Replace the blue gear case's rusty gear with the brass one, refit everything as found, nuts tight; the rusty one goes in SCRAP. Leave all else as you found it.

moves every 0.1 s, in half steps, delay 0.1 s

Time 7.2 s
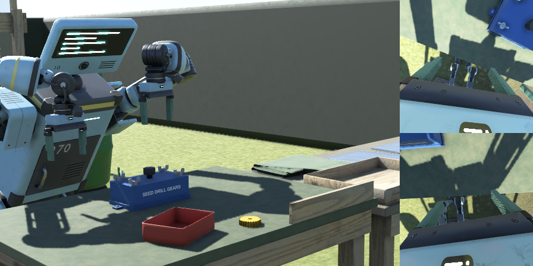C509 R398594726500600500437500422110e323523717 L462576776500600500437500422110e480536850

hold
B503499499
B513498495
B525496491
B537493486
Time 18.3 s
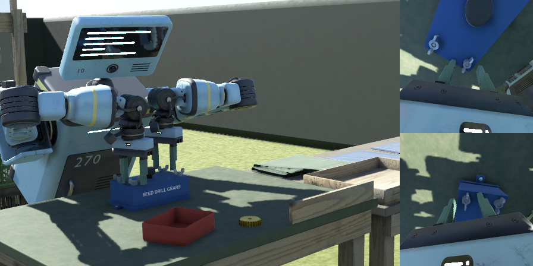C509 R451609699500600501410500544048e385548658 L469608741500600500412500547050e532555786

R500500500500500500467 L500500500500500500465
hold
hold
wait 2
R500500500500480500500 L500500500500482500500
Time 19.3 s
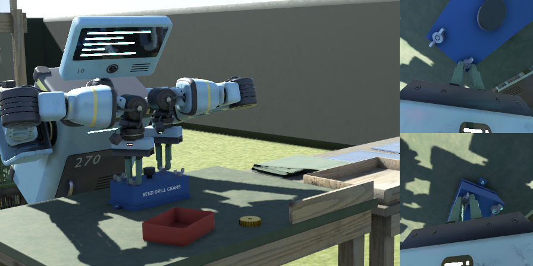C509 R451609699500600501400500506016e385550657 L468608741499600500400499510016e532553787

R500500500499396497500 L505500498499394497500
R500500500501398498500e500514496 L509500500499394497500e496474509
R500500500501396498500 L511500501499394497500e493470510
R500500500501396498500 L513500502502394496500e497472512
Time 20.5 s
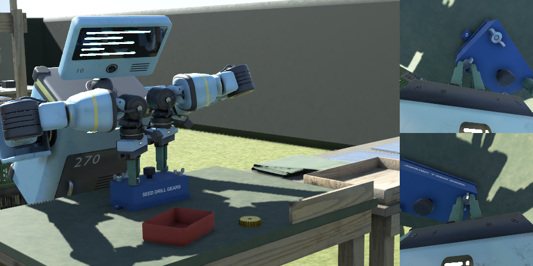C509 R451609699500600501473501404016e386556656 L468608741498600500469499405023e530545789

hold
L500500500501508498500
L500500500501544498500
L498500499500582500500
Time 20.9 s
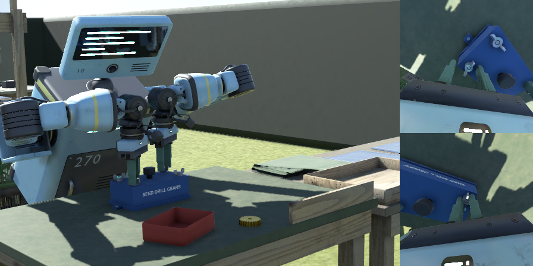C509 R451609699500600500473500404016e386556656 L469607741500600500463500407048e530545789

L498500499500600500500e505520494
L500500500500604500500
L498500499500604500500
L499502497500602500500e505522494
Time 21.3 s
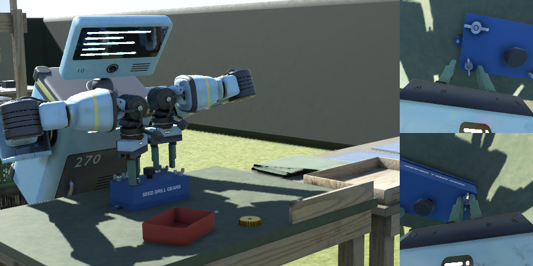C509 R451609699500600500472500404016e386556656 L469607741500600500410500457048e531551787

L499502497500604500500
L501500498500604500500
L500500500502604501500e503520495
L498500499502604501500
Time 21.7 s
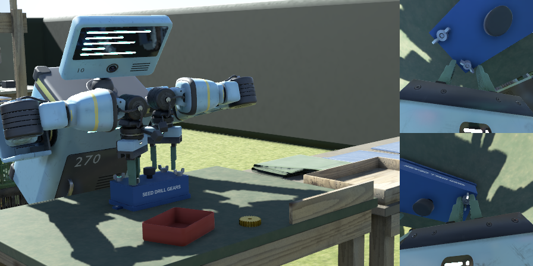C509 R451609699500600500472500404016e386556656 L469608741500600500406500534048e532555786

L498500499500602500500
L499500497500604500500e503518495
L499500497500604500500
L498500499500602500500
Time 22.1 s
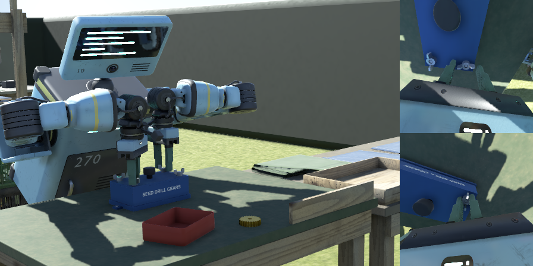C509 R451609699500600500472500404016e386556656 L468608740500600500449500586048e532559785

L501500498500604500500e501516494
L501500498500596500500
L498500499500560500500
hold
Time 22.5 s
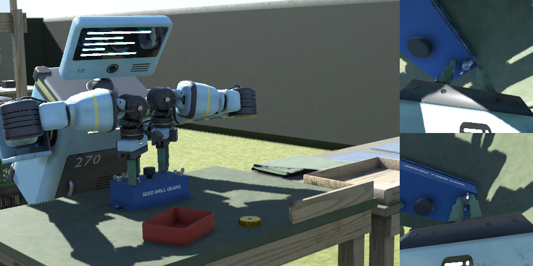C509 R451609699500600500472500404016e386556656 L468607740500600500527500596048e532563783

L500500500500504500500
hold
hold
R500500500500500500528 L500500500500498500496
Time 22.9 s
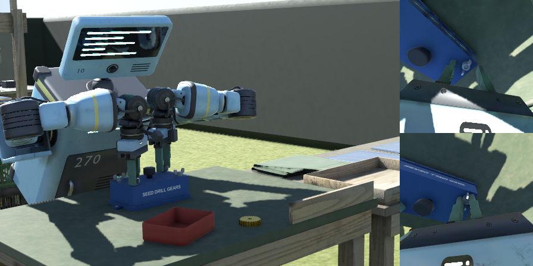C509 R451609699500600500472500404016e386556656 L468607740500600500531500595048e532563783

hold
hold
hold
R497500501 L503500499
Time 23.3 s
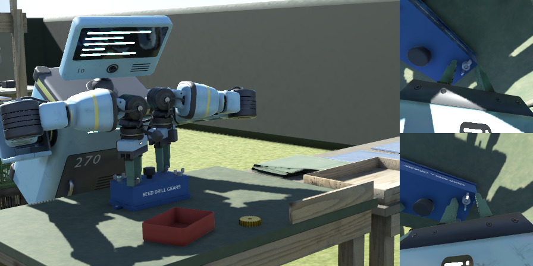C509 R451609699500600500472500404044e386556656 L468607740500600500531500595044e532563783

R481500506 L519502494
R464498509 L536502491
R456498494 L544500506
R456500472 L542498527
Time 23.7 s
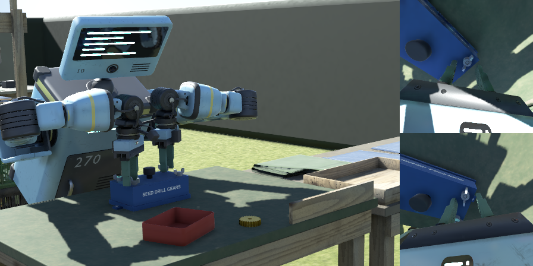C509 R446609700500600500472500404044e381556655 L473608739500600500531500595044e535565788

R473500456 L527500544e521498557
R494500448 L508500553
R519500456 L483500545
R540500468 L461500530
